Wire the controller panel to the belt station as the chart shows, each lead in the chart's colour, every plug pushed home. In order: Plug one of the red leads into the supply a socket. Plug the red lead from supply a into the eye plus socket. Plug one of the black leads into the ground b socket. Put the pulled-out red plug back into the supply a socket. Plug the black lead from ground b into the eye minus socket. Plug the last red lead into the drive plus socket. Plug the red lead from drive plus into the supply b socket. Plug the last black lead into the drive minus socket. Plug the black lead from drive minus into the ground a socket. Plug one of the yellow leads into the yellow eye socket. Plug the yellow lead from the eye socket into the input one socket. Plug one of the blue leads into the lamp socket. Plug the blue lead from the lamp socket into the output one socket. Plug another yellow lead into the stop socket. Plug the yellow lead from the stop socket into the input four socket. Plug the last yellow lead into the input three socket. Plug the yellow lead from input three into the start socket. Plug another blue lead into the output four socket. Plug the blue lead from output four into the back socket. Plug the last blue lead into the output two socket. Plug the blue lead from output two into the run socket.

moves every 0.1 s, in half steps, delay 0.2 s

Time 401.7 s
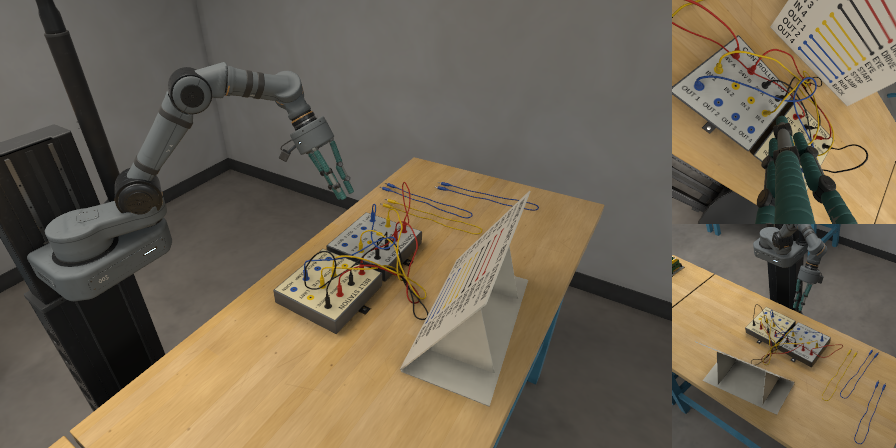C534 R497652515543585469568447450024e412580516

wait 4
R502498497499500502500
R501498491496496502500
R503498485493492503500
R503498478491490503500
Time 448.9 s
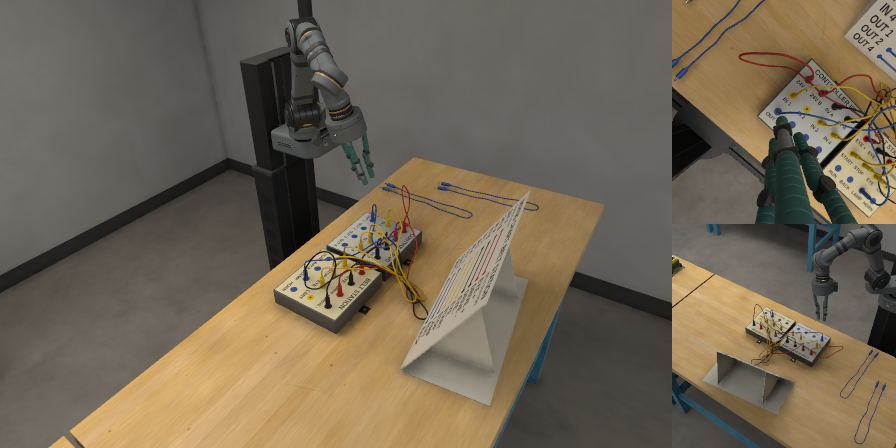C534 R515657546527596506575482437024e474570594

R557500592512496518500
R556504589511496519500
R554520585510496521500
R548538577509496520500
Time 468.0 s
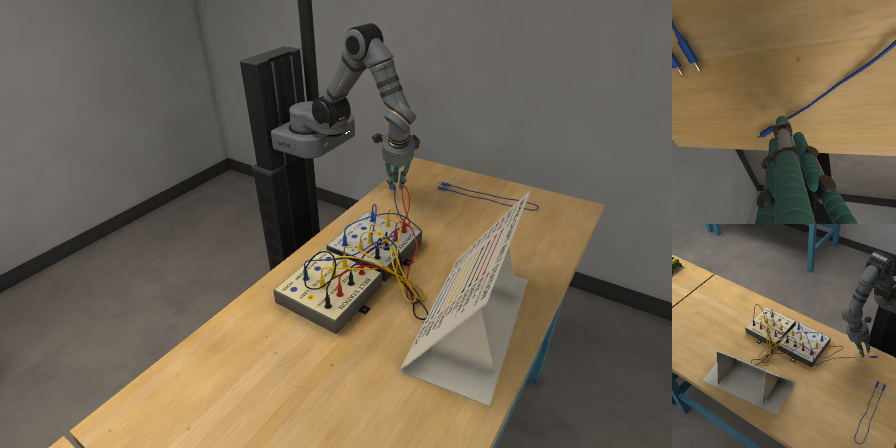C534 R542693596501594535496535406024e517577596

hold
R501504510504500501500
R501510524510500499500
R500516536513498499500
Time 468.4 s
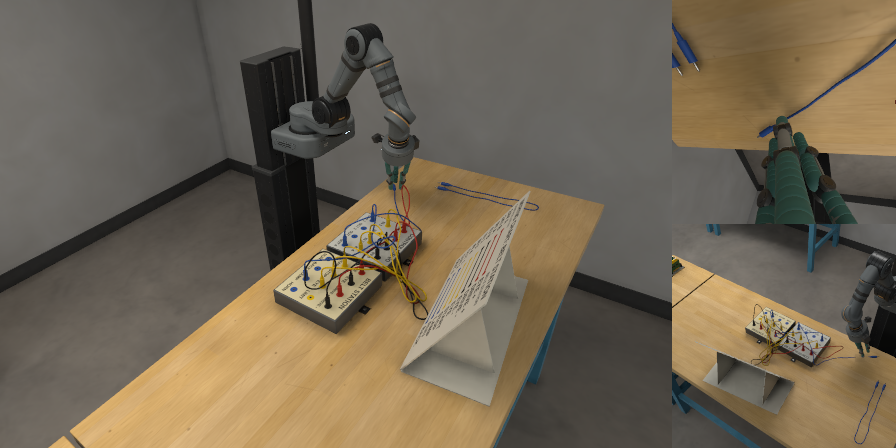C534 R542694597501593536496536407024e517577596

R502520542513498499500
R500522543513498499500
R500522540513500499500
R501522527507500500500
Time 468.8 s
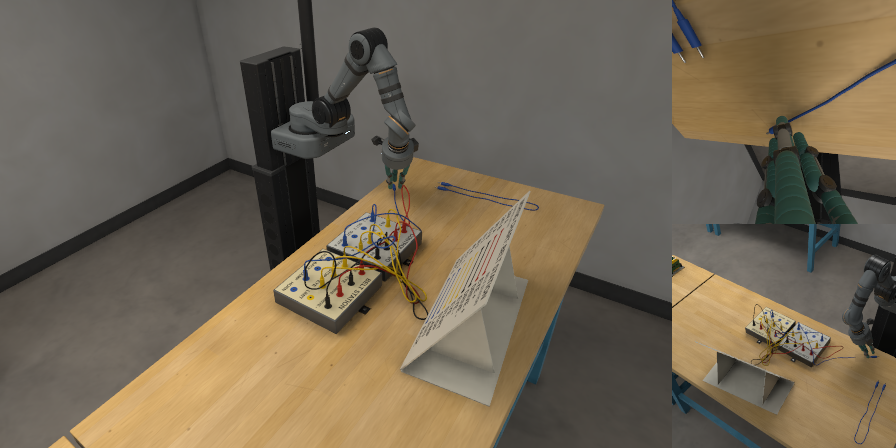C534 R542698606501589545497545411024e521580593

R500522514
R500516507
R499510502
R500504500501500498500
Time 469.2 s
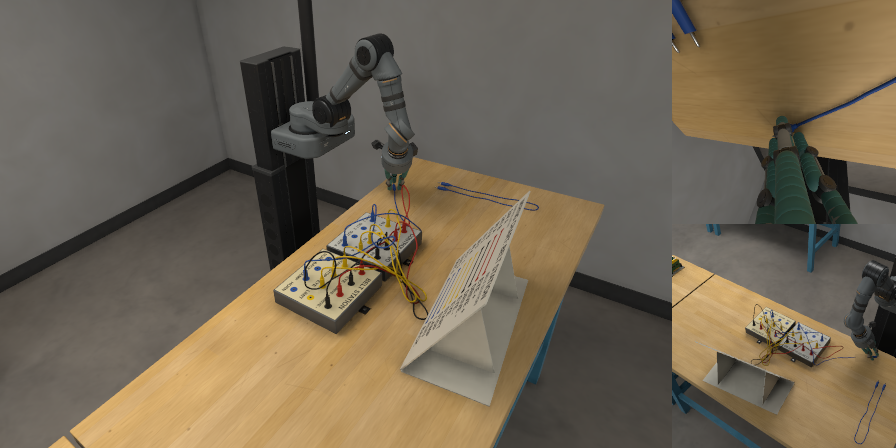C534 R542702610501588548497548412024e524583592

hold
hold
hold
R501504498500500500476
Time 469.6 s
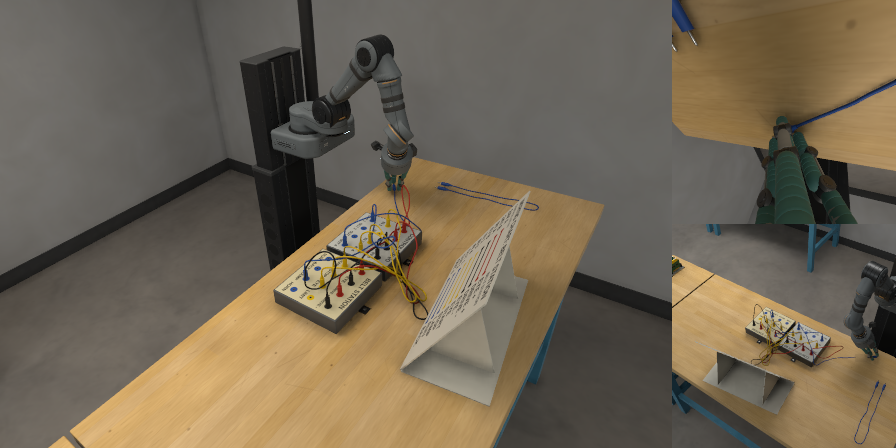C534 R542702610502588548498548412024e524584591

hold
R503504499
R502502501
hold
hold
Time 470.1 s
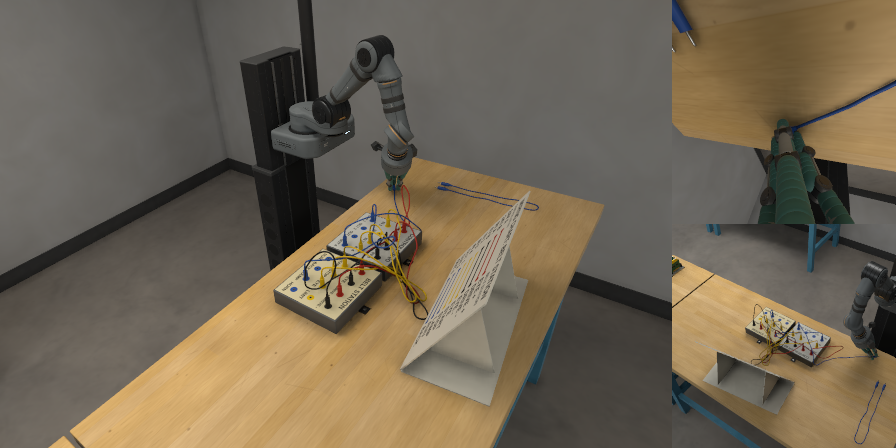C534 R542703610502588548498548412016e524584591

hold
hold
hold
hold
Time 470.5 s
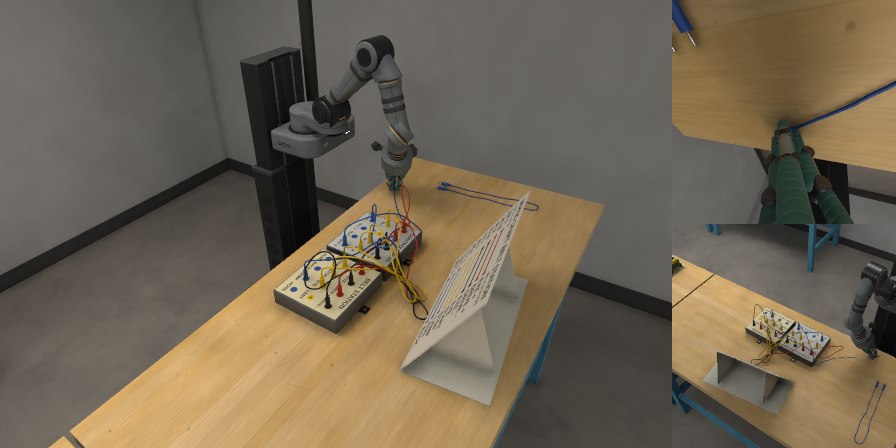C534 R542703610502588548498548413014e524584591

R502492501496498499500
R502480501492494497500
R502462497486490493500
R504446491482486491500
R515436474480484490500
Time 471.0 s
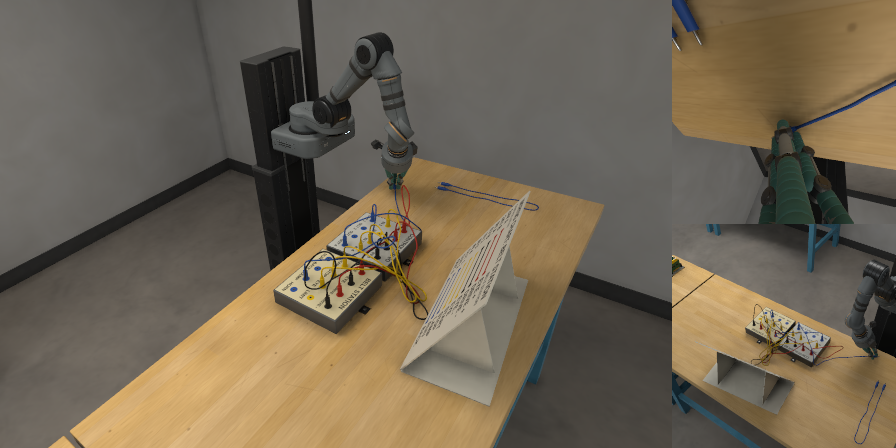C534 R542700610502590544501544410014e521579596

R526434457479484489500
R534432444479486489500e458476535
R537430436480486487500
R531434430480486487500
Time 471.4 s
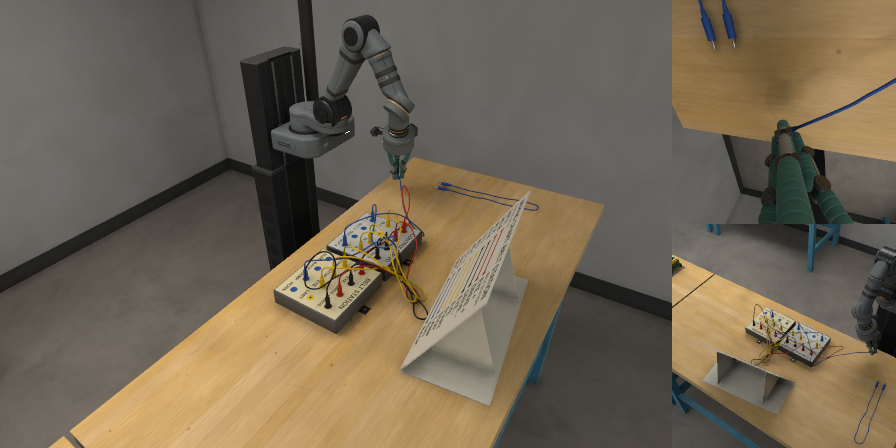C534 R545688604505595532514531406014e514572606

R526438424480486487500
R520446415480486487500
R511452407480488487500
R506454403480488487500
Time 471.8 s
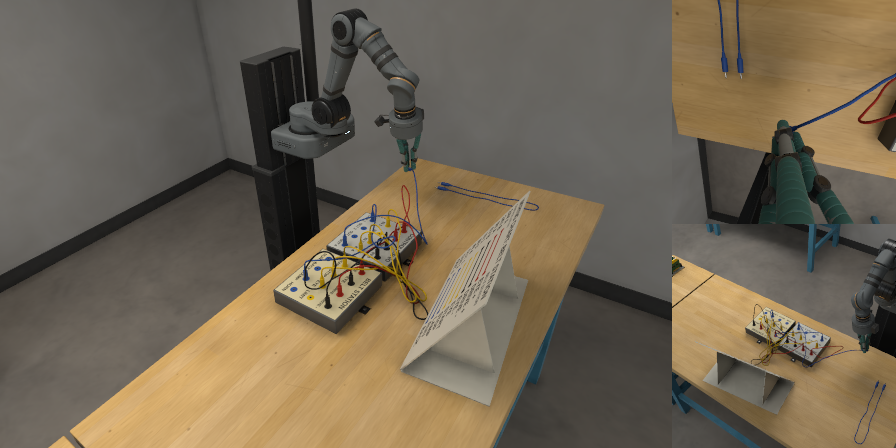C534 R553671587513598516528512405014e506568610

R503456404480488487500
R496462407480488487500
R485468406480488487500
R466478409480490487500
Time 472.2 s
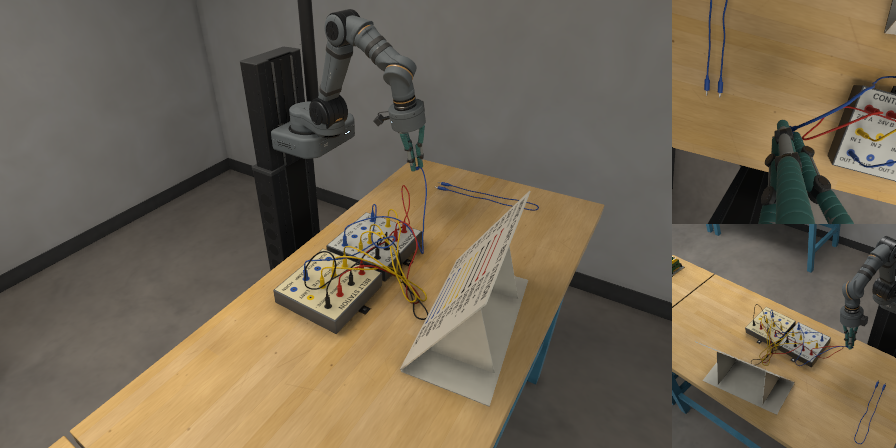C534 R554661567521598503537495407014e501569605

R450488412480490487500
R441494414480488487500
R438496412480488487500
R438496412482488488500
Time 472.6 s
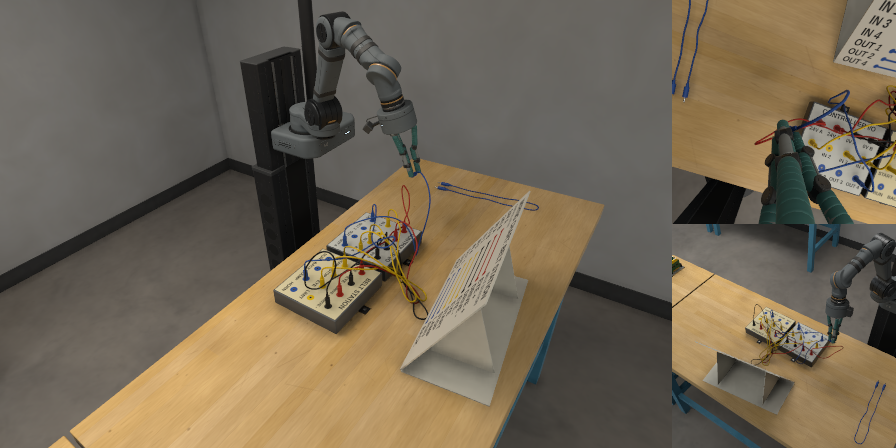C534 R545657547531595492544478413014e492569600

R438496412482488488500e446508462
R436498415479488489500e441510462
R434500419479490489500
R427500426480488487500
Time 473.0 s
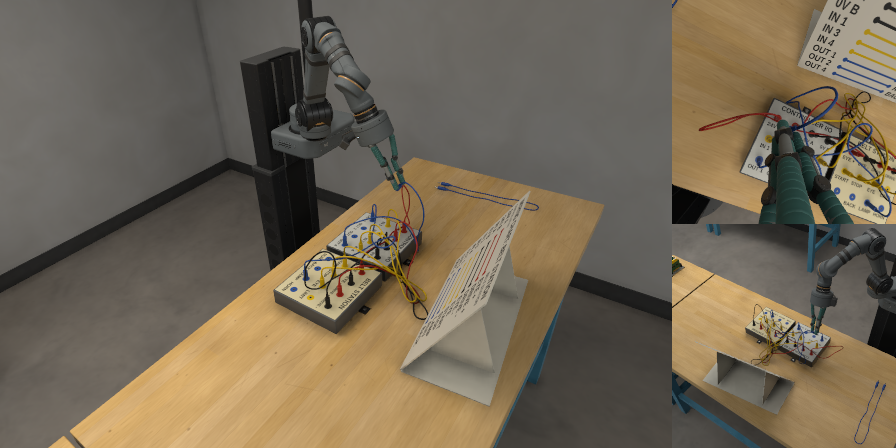C534 R533657530540590483549464420014e484570594

R421504432479488489500
R414508437477488487500
R411510439477488487500
R411510442479486489500
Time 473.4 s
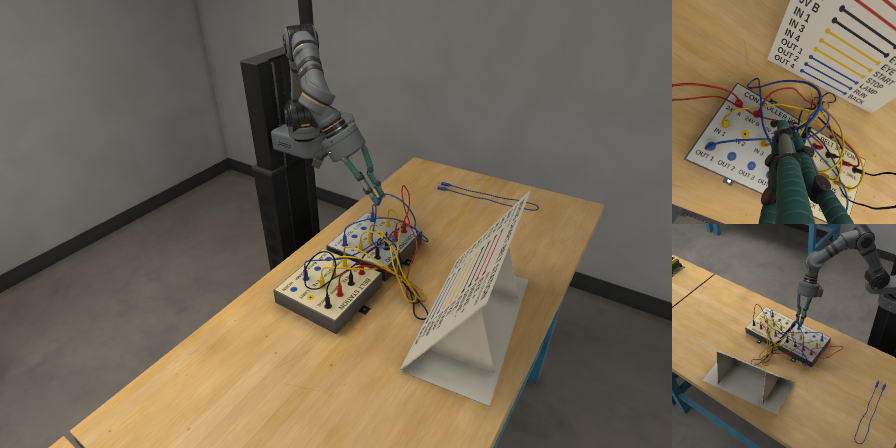C534 R517657514549583474551448432014e471573586

R412512445479486489500
R410520455478486486500
R406528468478486486500
R407536478478486486500
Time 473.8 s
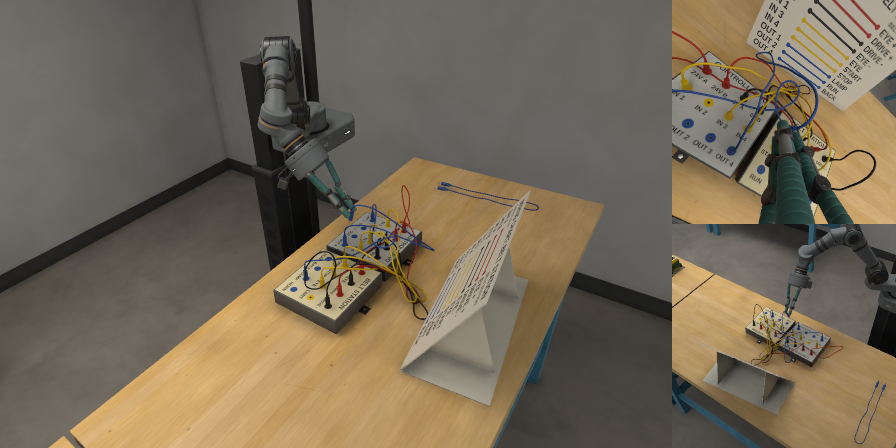C534 R495660500561572467552432449014e451581575

R413544484478486486500
R436556489478486486500
R461566491481486485500
R489568491484488487500
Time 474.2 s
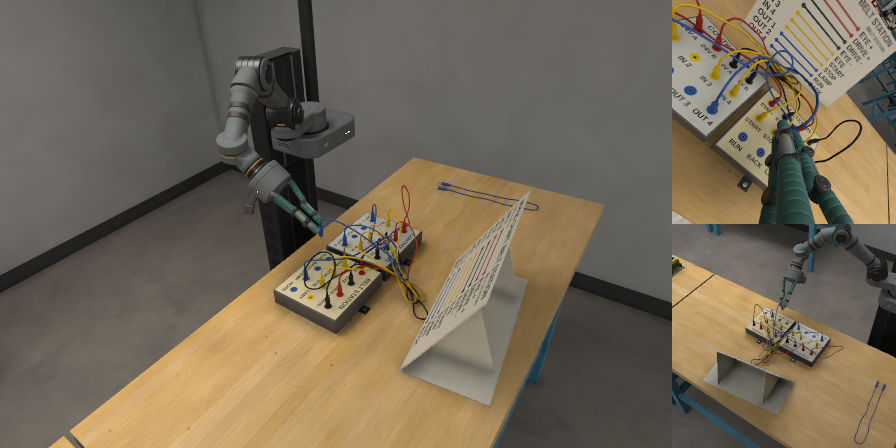C534 R476669495572559463549420466014e433593568

R508562488487492491500
R515542488493496496500
R513520492
R508508495
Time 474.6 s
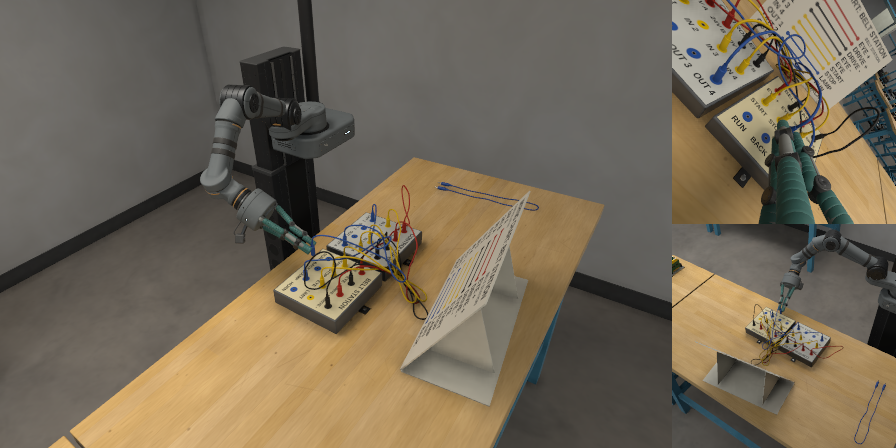C534 R474683493580549464544413480014e428608560

hold
hold
hold
hold
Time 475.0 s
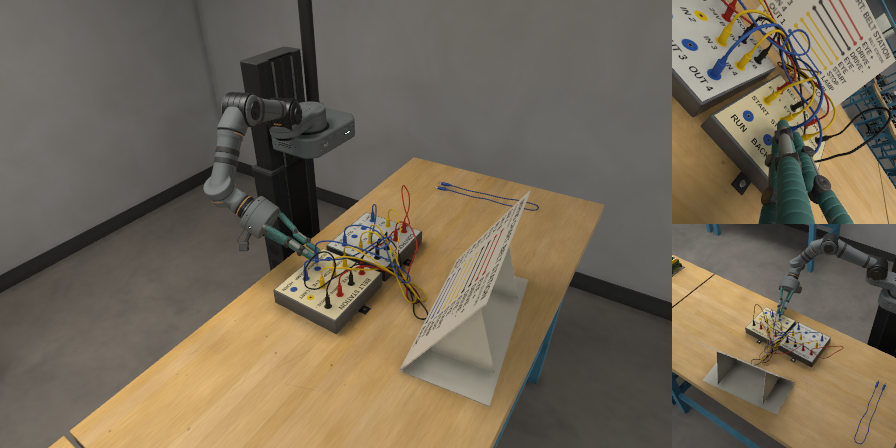C534 R475684492580549464544413480014e429608560

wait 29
R500504500502500504500
R499508497503500507500
R501508498
R500508500501500503500
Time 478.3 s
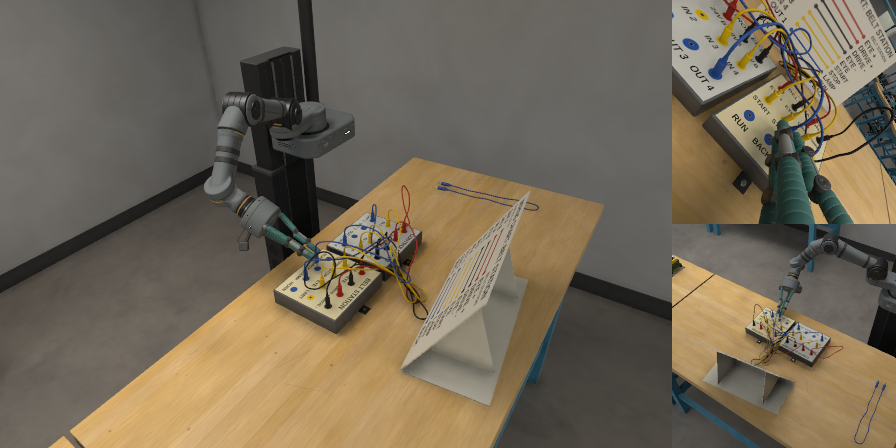C534 R475685492578551465546414479014e430608560

R500510500
R500510500
R500510500
R498508499
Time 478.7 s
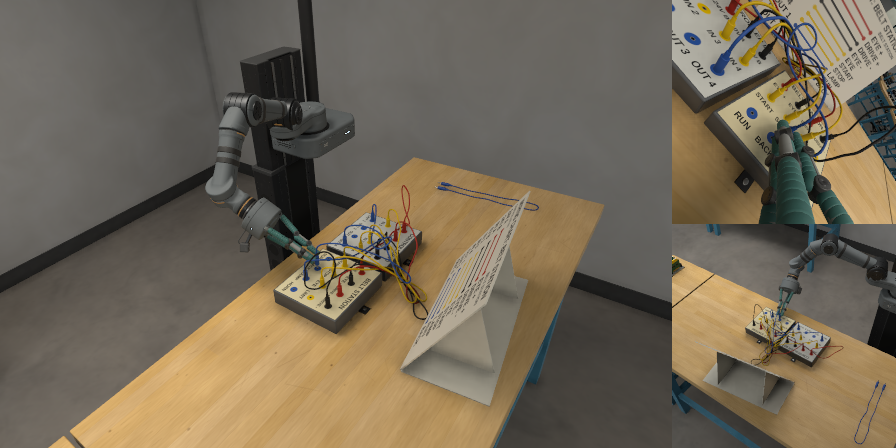C534 R476687492578552465547415479014e430609559

R498506499
hold
R500504500
hold
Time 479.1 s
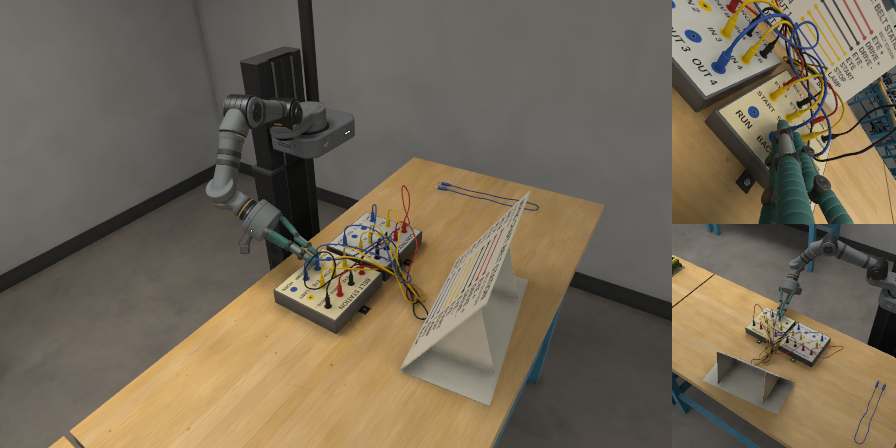C534 R476688492578552465547414479014e430610559

hold
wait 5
R500504500507500514500
R500506500513500528500
R500504500516500534500
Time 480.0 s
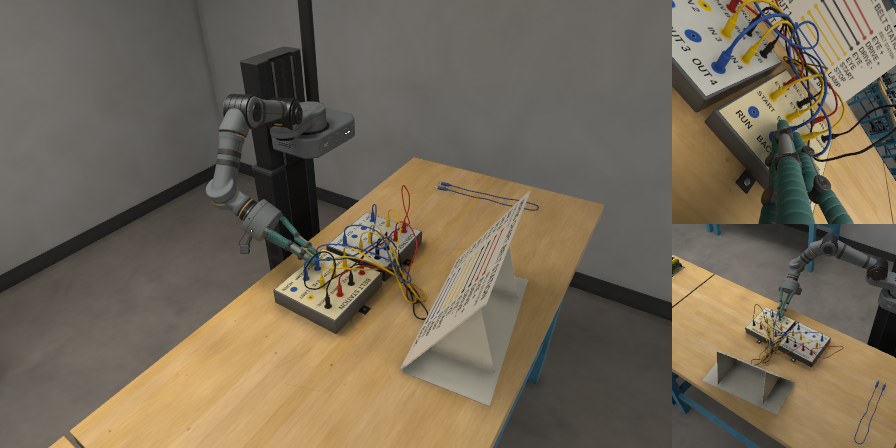C534 R476688492578552465548415478014e431608559

R499502502516500534500
R500502500514500533500
R498504499513500528500
R498512499
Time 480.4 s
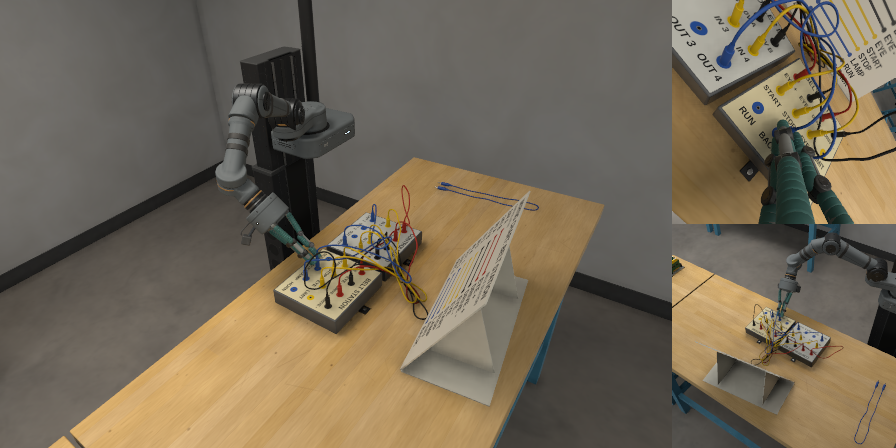C534 R476688492562574472567432470014e441601560

R497520501498500499500
R496524502
R497524501
R503518499503500502500
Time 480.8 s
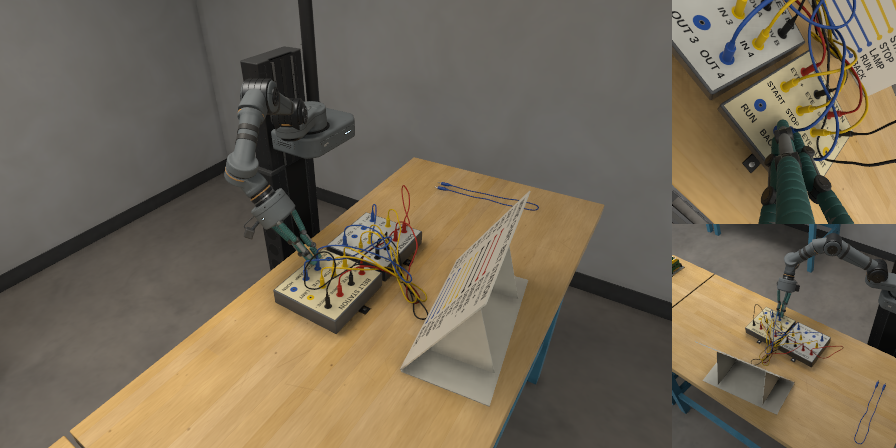C534 R476688492556578474572438468014e443600560

R503514499
R503508499503500502500
R502500501
R502498501
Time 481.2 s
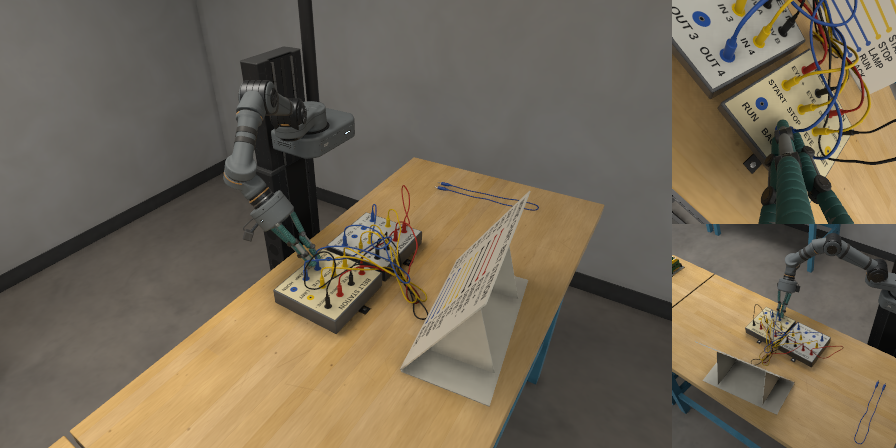C534 R475689492557578474571437468014e442601560

R500496500
hold
hold
hold
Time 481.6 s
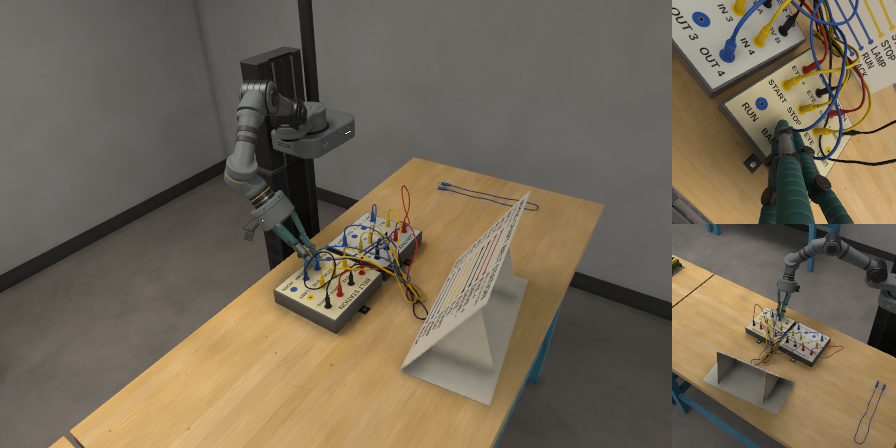C534 R475689492556579475572439467014e443600560

hold
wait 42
R500496500500500500510
hold
hold
